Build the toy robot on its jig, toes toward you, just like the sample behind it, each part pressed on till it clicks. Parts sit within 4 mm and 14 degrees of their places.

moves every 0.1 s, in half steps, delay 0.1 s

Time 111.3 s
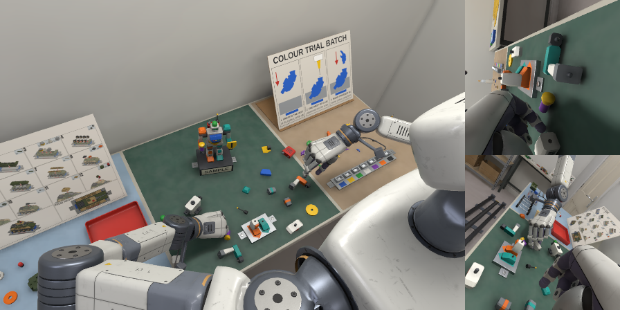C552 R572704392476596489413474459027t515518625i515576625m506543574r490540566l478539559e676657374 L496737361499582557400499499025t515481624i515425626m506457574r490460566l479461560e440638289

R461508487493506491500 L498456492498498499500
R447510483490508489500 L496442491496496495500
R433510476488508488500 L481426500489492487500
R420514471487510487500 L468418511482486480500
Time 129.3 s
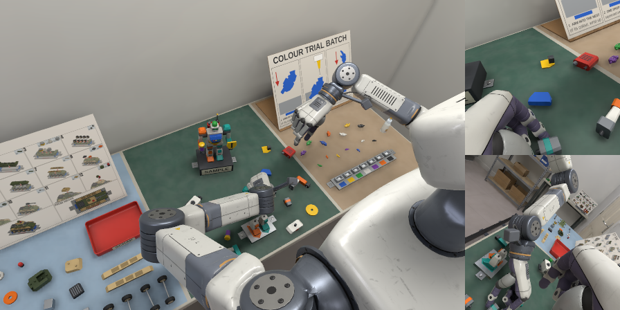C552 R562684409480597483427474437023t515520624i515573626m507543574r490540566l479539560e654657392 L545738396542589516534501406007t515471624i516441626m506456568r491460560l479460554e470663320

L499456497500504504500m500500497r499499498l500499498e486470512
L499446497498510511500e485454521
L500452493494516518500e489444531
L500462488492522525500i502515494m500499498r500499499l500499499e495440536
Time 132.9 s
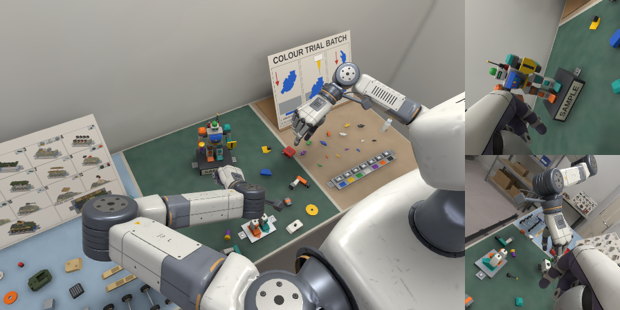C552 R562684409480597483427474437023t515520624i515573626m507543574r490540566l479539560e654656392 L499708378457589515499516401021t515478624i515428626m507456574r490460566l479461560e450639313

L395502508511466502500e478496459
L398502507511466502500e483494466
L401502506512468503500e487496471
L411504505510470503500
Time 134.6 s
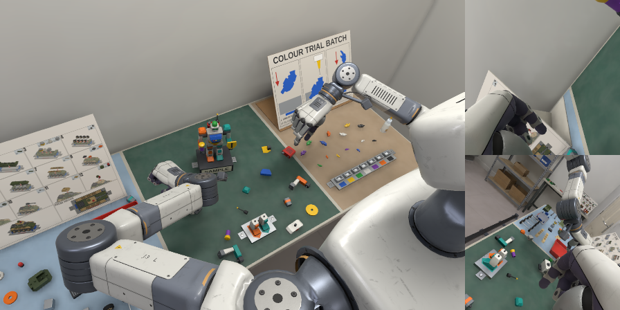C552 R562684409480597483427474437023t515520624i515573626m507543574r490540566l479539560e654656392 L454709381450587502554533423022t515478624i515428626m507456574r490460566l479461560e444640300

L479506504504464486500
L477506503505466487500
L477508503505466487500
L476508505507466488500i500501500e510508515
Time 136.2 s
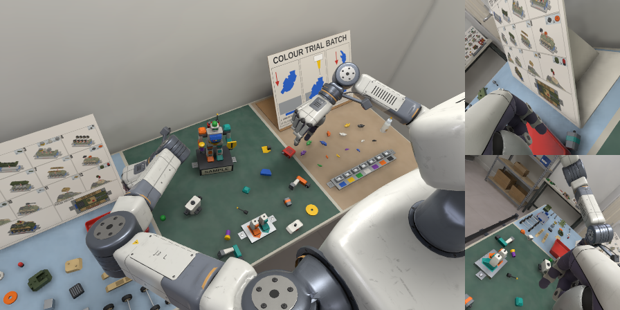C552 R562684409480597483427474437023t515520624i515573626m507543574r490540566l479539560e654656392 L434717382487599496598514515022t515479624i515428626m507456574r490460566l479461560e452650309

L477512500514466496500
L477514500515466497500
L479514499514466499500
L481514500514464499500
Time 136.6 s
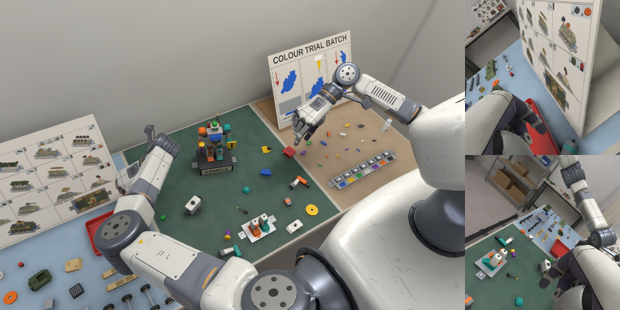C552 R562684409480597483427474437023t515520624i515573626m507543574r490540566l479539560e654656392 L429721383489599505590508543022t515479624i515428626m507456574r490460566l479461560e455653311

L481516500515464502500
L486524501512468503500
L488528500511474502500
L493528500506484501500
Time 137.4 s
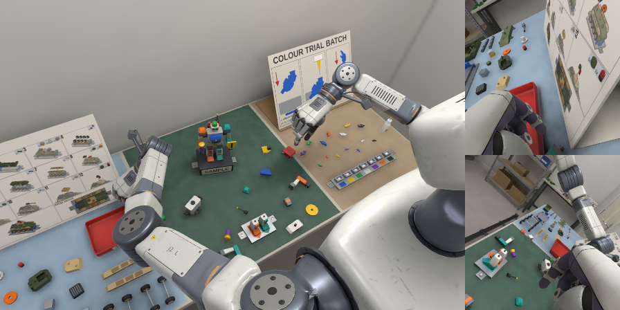C552 R562684409480597483427474437023t515520624i515573626m507543574r490540566l479539560e654656392 L425729383485598513573502568022t515479624i515428626m507456574r490460566l479461560e462657316

hold
L500520500499500497500t500496500i500504500
L501540503499498497500t501492499i501509498r500500499l500500499
L502540504t500497500i500503500r499500500l500499500e521506519
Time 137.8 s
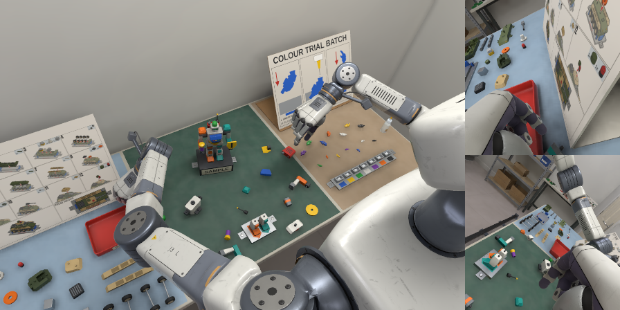C552 R562684409480597483427474437023t515520624i515573626m507543574r490540566l479539560e654656392 L425732383486598513573501568019t515477624i515430626m507456574r490460566l479461560e462658316

L501528503500500500500t501491498i501510498m500500499r500500499l500500499
L500516500t500502501i499498501m500500501r500500501l500500501
L501510498t500502501
L500504500t499504501i499494501
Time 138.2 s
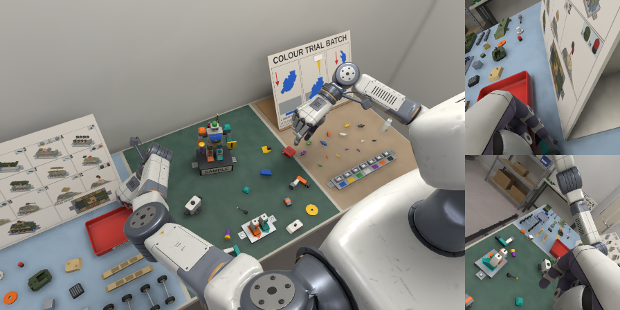C552 R562684409480597483427474437023t515520624i515573626m507543574r490540566l479539560e654656392 L425737383487598513573501569012t515472624i516435625m507456574r490460566l479461560e466659320

hold
Li500499500
hold
Lt500494500i500506500
Lt500495500
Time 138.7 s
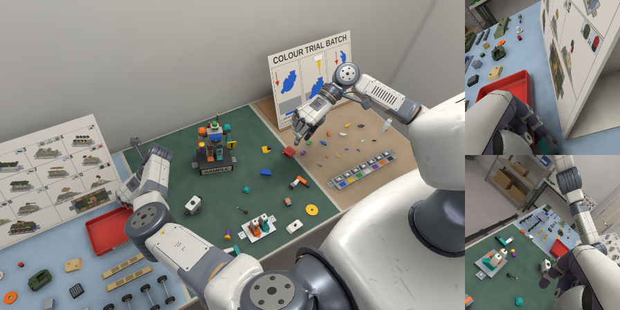C552 R562684409480597483427474437023t515520624i515573626m507543574r490540566l479539560e654656392 L425738383486598513573501569016t515475624i515432626m507456575r490460566l479461560e466660320

Lt500495500i500506500
Lt500496500i501506500
Lt500500499i500502500
Lt501495499i501507498m500500499r500500499l500500499
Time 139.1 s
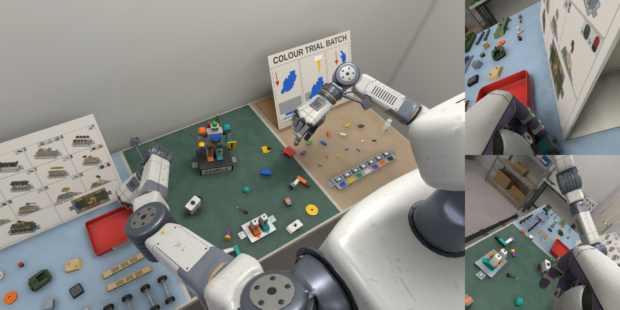C552 R562684409480597483427474437023t515520624i515573626m507543574r490540566l479539560e654656392 L425738383486598513573501569008t515470625i515437626m507456575r490460566l479461560e466660320

Lt501489497i502512496m500500497r500500497l501500497
Lt501485496i502514495
Lm500500497r500500497l501499497
Lt502484495i502514495m500500497r500500497l501500497
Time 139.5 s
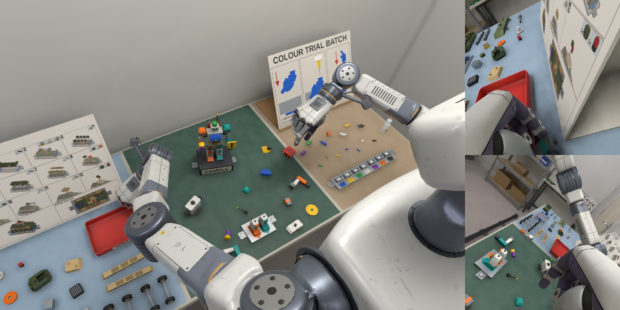C552 R562684409480597483427474437023t515520624i515573626m507543574r490540566l479539560e654656392 L425738383486598513573501569007t514470624i515440625m507456572r490460564l479461557e466659320

Lm500500497r500500497
Lm500500497r500500497l500500498
Lt502486496m500500497r500500497l500500498
L500498500
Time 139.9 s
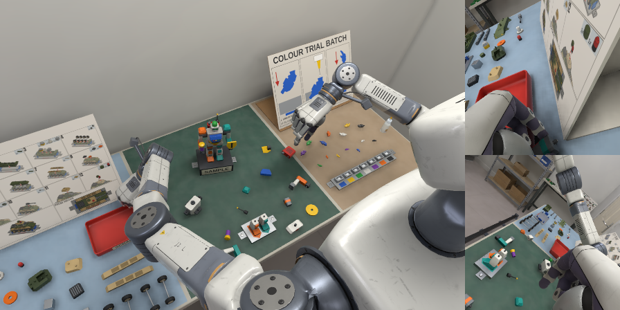C552 R562684409480597483427474437023t515520624i515573626m507543574r490540566l479539560e654656392 L425738383486598513573501569007t514469624i515439625m507456569r490460560l479461554e466659320

L500486500m500500497r500499497l500499498
L500472500
L500456500t503485496m500500497
L505442499500504500500
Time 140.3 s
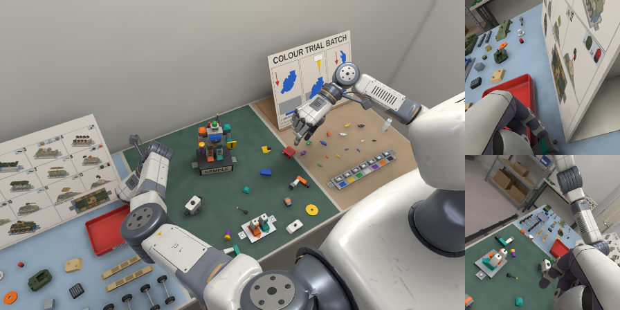C552 R562684409480597483427474437023t515520624i515573626m507543574r490540566l479539560e654656392 L425734383486598513573501569007t514469624i515440625m507456565r490459557l479460552e465659319

L523434497500514500500m500499498r499499499l500499499
L546432497498524499500
L568446496498532499500e467484462
L585462494498536499500e474488466
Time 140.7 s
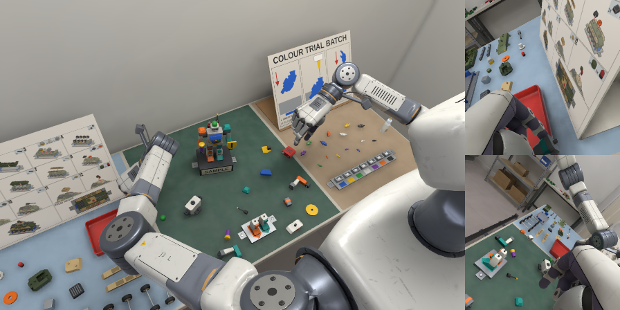C552 R562684409480597483427474437023t515520624i515573626m507543574r490540566l479539560e654656392 L432720383488598514581501559007t515469624i515439625m507455563r490458556l478459551e457655312

L595478493498538499500
L596488494498538499500
L601498495499538497500
L601504495498538499500e503508495
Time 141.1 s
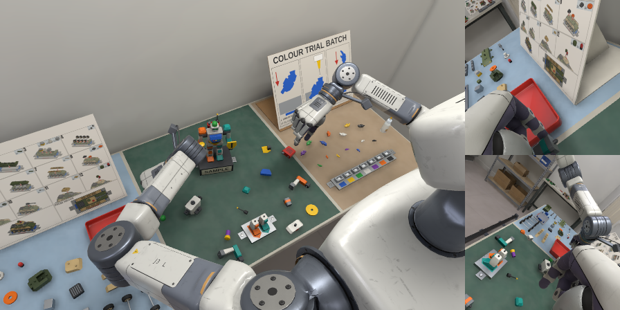C552 R562684409480597483427474437023t515520624i515573626m507543574r490540566l479539560e654656392 L452715382493598516594501534007t515469624i515439625m507455563r490458556l478459551e453654306

L601510495500538500500e506508501
L603514496500538500500e510512506
L601520495498538499500e515518509
L598526495498538499500e519518511
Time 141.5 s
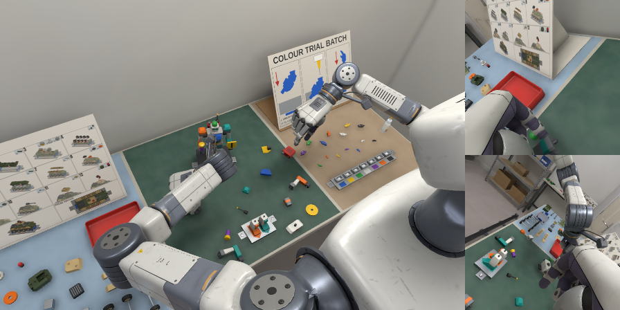C552 R562684409480597483427474437023t515520624i515573626m507543574r490540566l479539560e654656392 L474717381497598518600502507007t515469624i515439625m507455563r490458556l478459551e455657306

L594532495500538500500e521520512
L591540496501538498500e522522513
L575546495501532498500e522522510
L560550496500528500500
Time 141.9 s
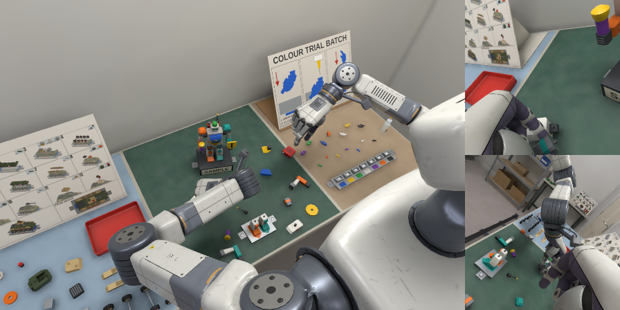C552 R562684409480597483427474437023t515520624i515573626m507543574r490540566l479539560e654656392 L494725380502598517598501479007t515469624i515439625m507455563r490458556l478459551e459661309

L536552498500520500500
L519550500500512500500
L504538500
L500526500
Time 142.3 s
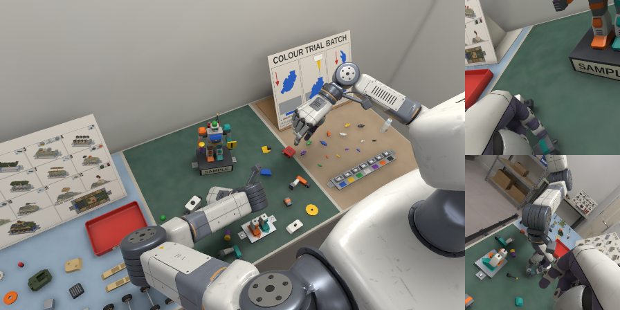C552 R562684409480597483427474437023t515520624i515573626m507543574r490540566l479539560e654656392 L501736379504599517594502467007t515469624i515439625m507455563r490458556l478459551e463666310

hold
L500504500
L500502500
hold
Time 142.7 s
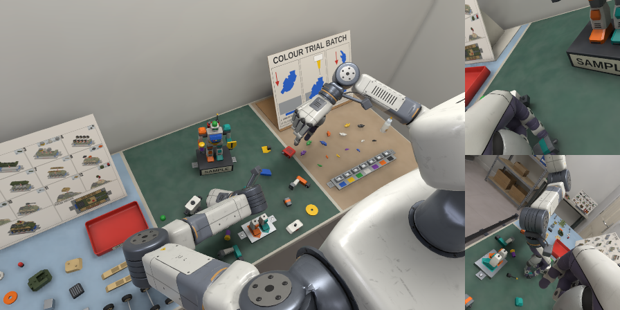C552 R562684409480597483427474437023t515520624i515573626m507543574r490540566l479539560e654656392 L501738379504598517594502467007t515469624i516439625m507455563r490458556l478459551e464667309

Lt502489497i502510497r500499500
Lt500496499i500503499
L500500500t500501500i500499500r500501500
Lt500503500i499497500r500501500
Lt500505500i500496500
Lt500511500i500489500m500502503r500500503l500500503
Lt500507500i500491500m500501504r500501503l500501503
L500500500m499500506r500501507l501502506
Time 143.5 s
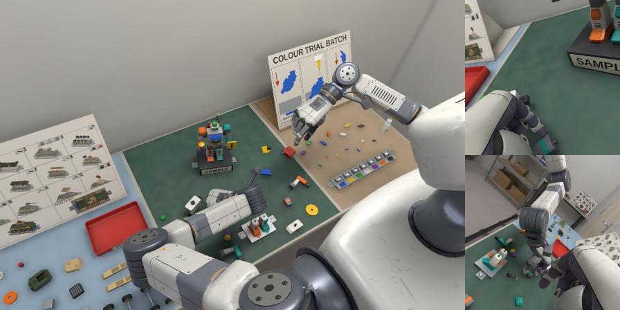C552 R562684409480597483427474437023t515520624i515573626m507543574r490540566l479539560e654656392 L501738379504599517594502467016t515475624i515433626m507455564r490459557l478459552e464667309

Li500499500m499500506
Lm500500506l500500503
Lm500501504r500500502l500500502
Lm500500502r500500502
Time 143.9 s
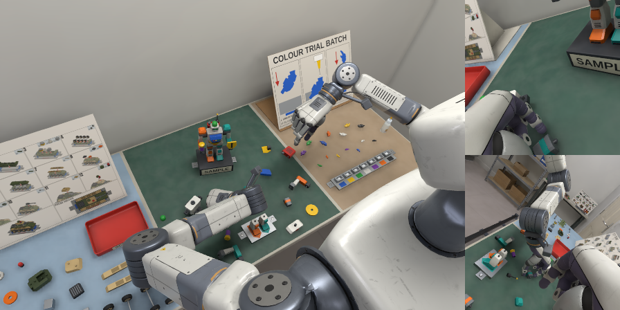C552 R562684409480597483427474437023t515520624i515573626m507543574r490540566l479539560e654656392 L501738379504598517594502467023t515479624i515427626m506456571r490460564l479461558e464667309

Lm500500502r500500502
L500498500l501500501
Lm500500501
hold
hold
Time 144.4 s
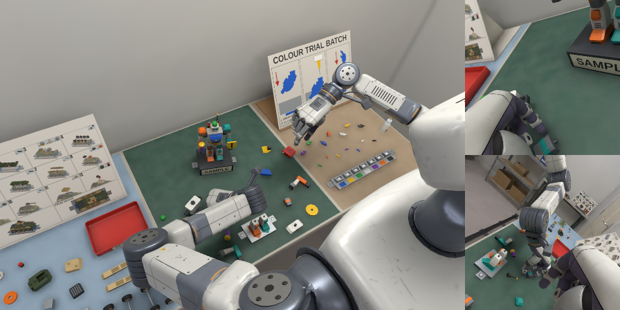C552 R562684409480597483427474437023t515520624i515573626m507543574r490540566l479539560e654656392 L501738379504598517594502467023t515479624i515427626m506456574r490460566l479461559e464667309

Rt500497500i500503500 L500488500
R498500499 L499474497e489484503
R490506494499506497500t500497500 L498458496500502500500
R478512490497512494500 L496446495499508502500
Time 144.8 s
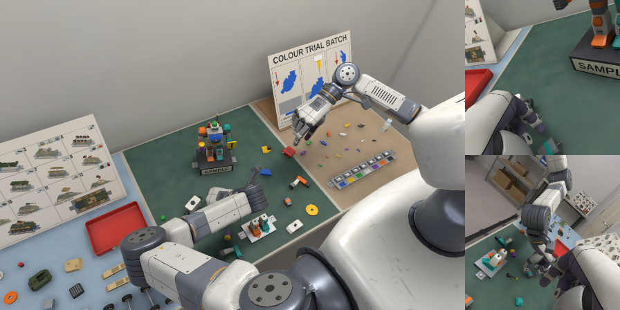C552 R562684409480597483426474438027t515518624i515576626m507543574r490540566l479539560e654656392 L501734379504598517594502467023t515479624i515427626m506456574r490460566l479461559e463666309

R464520483494518490500 L492444493500518504500
R450526478493522489500 L490448489500530507500
R437534470492526486500 L487456487501534510500e459456483
R425540465490528485500 L485462486503536511500
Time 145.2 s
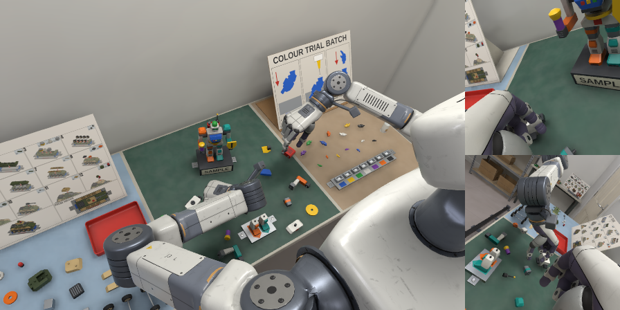C552 R554689405485597481416478450028t515517624i515576626m507543574r490540566l479539560e651659392 L499722377503599516587506452023t515479624i515427626m506456574r490460566l479461559e457660307

R417546460490530485500 L485466486504536509500
R412550460488532486500 L482468487504536509500
R411552459487532487500 L481468484505536508500
R412552457487532487500 L483468485505536508500
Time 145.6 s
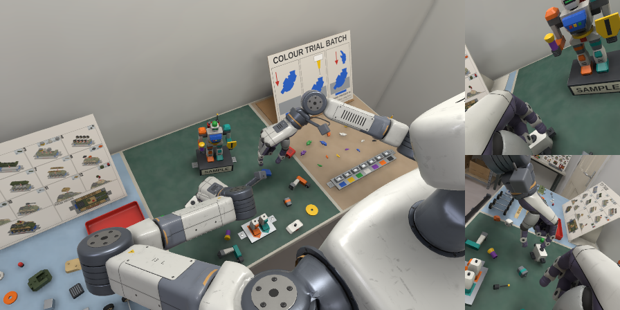C552 R538698398491597476406484469028t515517624i515576626m507543574r490540566l479539560e640665393 L496716375500598518573512433023t515479624i515427626m506456574r490460566l479461559e449651301

R413554458487534487500 L483470485505536508500e468456456
R413556458486534489500 L481470484507536509500e470454452
R417556463485532491500 L481470484508534507500e472458446
R422556463483532490500 L481470484508536507500e476462439
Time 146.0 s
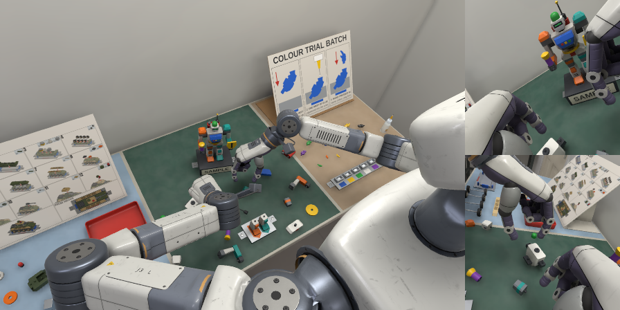C552 R517711387493594466400492497028t515517624i515576626m507543574r490540566l479539560e626672390 L492708371499597523549520415023t515479624i515427626m506456574r490460566l479461559e442642292

R432554469485530491500 L481472484508536507500e478460438
R444554474487526495500 L480472483509536505500
R462552482490520497500 L480470483508536502500
R480546491494512499500 L481470484508536502500
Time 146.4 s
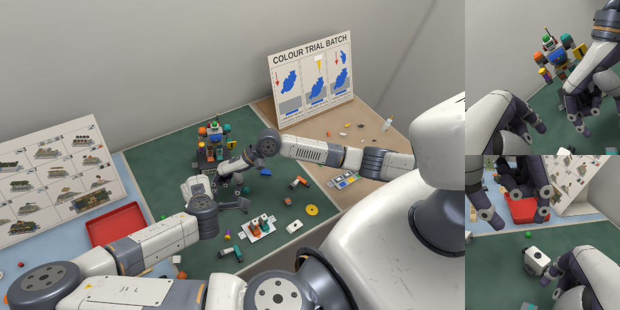C552 R503722381491590456402499517028t515517624i515576626m507543574r490540566l479539560e613679384 L488702368502596529524527407023t515479624i515427626m506456574r490460566l479461559e437633278

R491538495498506499500 L481472484510536503500
R498528499 L481474484510534503500
R500514500 L481474484510534503500
L480474486511536502500
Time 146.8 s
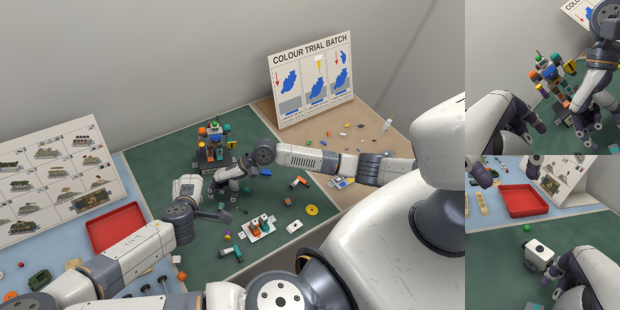C552 R501729380490589455402500521028t515517624i515576626m507543574r490540566l479539560e610682380 L484696365507594534498534406023t515479624i515427626m506456574r490460566l479461559e436626265

R500500500 L480474486509536501500
L480474486509536501500
L480474486512536500500
L482476487510536499500
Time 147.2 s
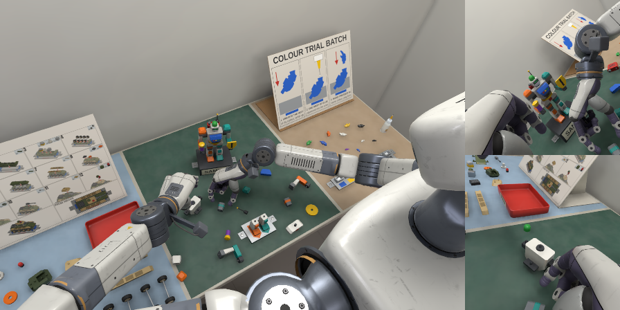C552 R501729380490589456402499521028t515517624i515576626m507543574r490540566l479539560e610682380 L480690362515591538473541413023t515479624i515427626m506456574r490460566l479461559e437620256

L484478488510536499500
L483478490511536497500e499490497
L485482491509534496500e499504497
L487488490506530497500e498508503
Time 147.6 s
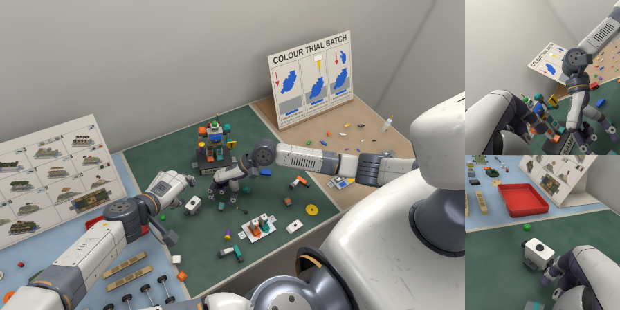C552 R502729380490589456402499521028t515517624i515576626m507543574r490540566l479539560e610682380 L477685359527588540452548426023t515479624i515427626m506456574r490460566l479461559e437614255

L494492494504518498500e500506504
L498498499
hold
hold
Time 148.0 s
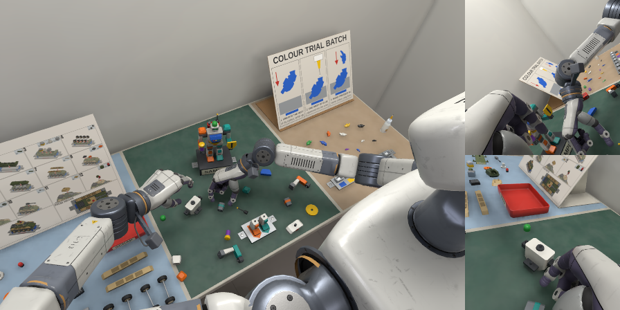C552 R501729380490589456402499521028t515517624i515576626m507543574r490540566l479539560e610682380 L476684358532586539445550433023t515479624i515427626m506456574r490460566l479461559e437616255

hold
hold
hold
R499498502
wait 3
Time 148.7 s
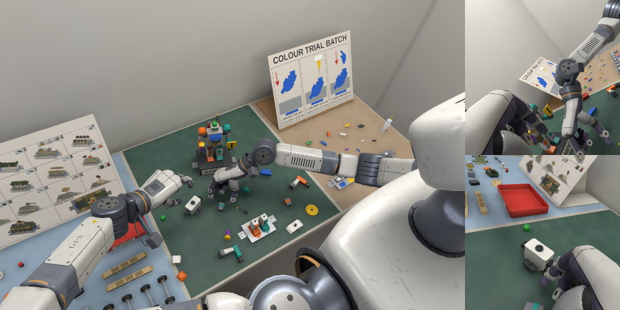C552 R501729380490589456402499521028t515517624i515576626m507543574r490540566l479539560e610682380 L476684358532586539445550433023t515479624i515427626m506456574r490460566l479461559e437616255

R501522498500502500500t500506500i500494500
R502542497
R502542497t500506500i500494500
R501530498t500505500i500494500
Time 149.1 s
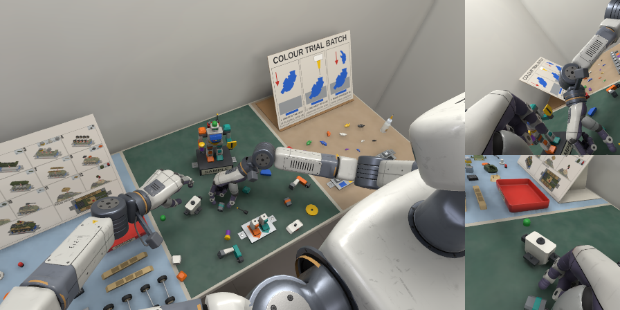C552 R502734379490589456402500522020t515522624i515571626m507543574r490540566l479539560e610683379 L476684358532587539445550433023t515479624i515427626m506456574r490460566l479461559e437616255

R500520500t500504500i500494500
R500510500t500504500i500494500
Rt500504500i500494500
Rt500505500i501494500
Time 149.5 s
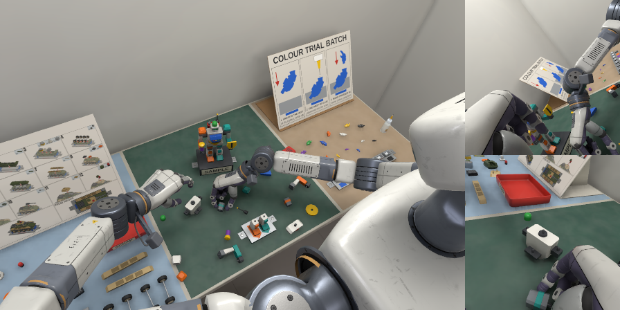C552 R502738379489589456402499522013t515526625i515565626m507543574r490540566l479539560e609684377 L476684358532586539445550433023t515479624i515427626m506456574r490460566l479461559e437616255

Rt500506500i501493500
Rt500506500i501493500
Rt500504499i500496499
Rt500510497i501491497m500500498r500500498l500501498
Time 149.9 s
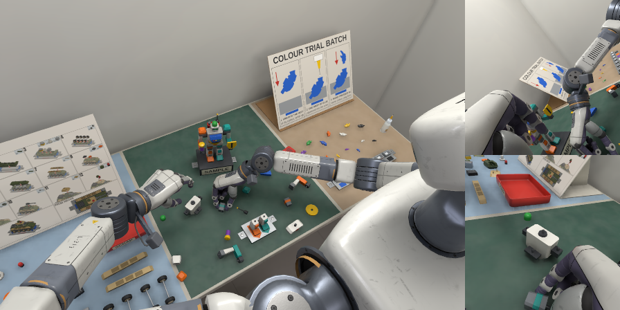C552 R502738379489589456403500522008t515528625i515560626m507543574r490540566l479539560e609684377 L476684358532586539445550433023t515479624i515427626m506456574r490460566l479461559e437616255

Rt501515495i502487494m500500497r500500497l501500497
Rm500500497r500500497l501500497
Rt501516495i503486495m500500497r500500497l501500497
Rt500511497i501491497m500500497r500500497
R499500502t500507498i501494498m500500497r500500497l500500498
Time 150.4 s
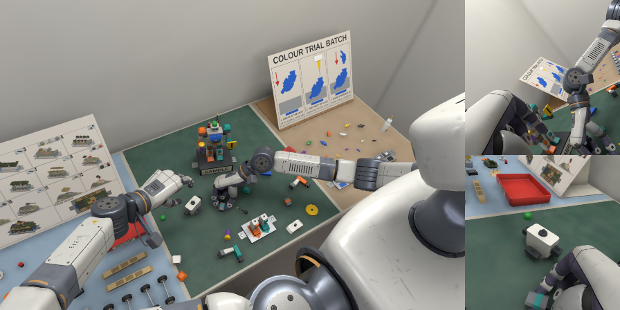C552 R502738379489589456403500522007t516530624i516559626m507543571r490540562l479539556e609684377 L476684358532586539445550433023t515479624i515427626m506456574r490460566l479461559e437616255

R500488500m500500497r500500497l500500498
R500474500m500500497r500501498
R503456499504498500500m500500497l500501499
R504444498510496499500e512480523
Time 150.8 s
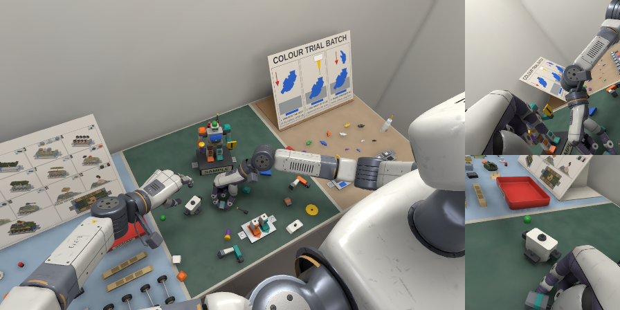C552 R502734379490589456402499522007t515529624i516560625m507544567r490540559l479539554e610684378 L476684358532586539445550433023t515479624i515427626m506456574r490460566l479461559e437616255

R510448492519490495500t500508498i501492498m500501499r499501499l500501499
R517458487529486494500t500509498i501491498m500501499
R522470483533484496500t501511498i501489497m500501498r500501498l500501498
R524474484533482496500t502512497i502488496
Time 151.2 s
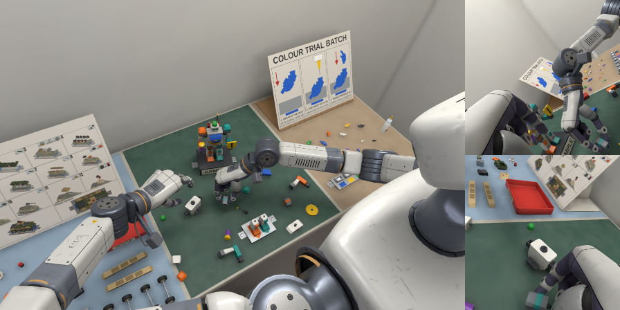C552 R505724378495596471401499515008t515530624i516560626m507545565r490541558l478541553e613680383 L476684358532586539445550433023t515479624i515427626m506456574r490460566l479461559e437615255

R525478482533482496500t502514496i502487495r500501498
R527480481534482497500t502515495i503485494m500500499l500501499
R528484480535482500500r499501499
R530486481535482500500
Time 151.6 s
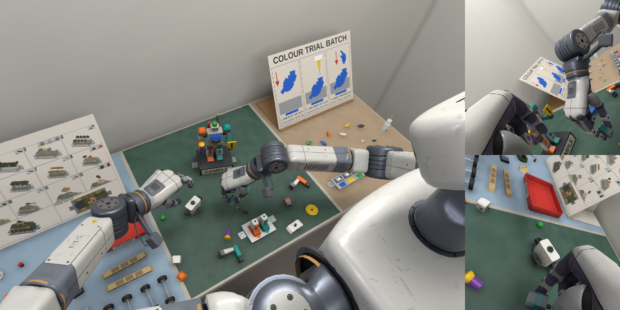C552 R510720375499600496400499501007t515530624i516559625m507545563r490542556l478542551e616678385 L476684358532586539445550433023t515479624i515427626m506456574r490460566l479461559e437615255

R530486481532484500500i502486495
R530486481534484501500
R532488482533482503500
R532488482533482503500
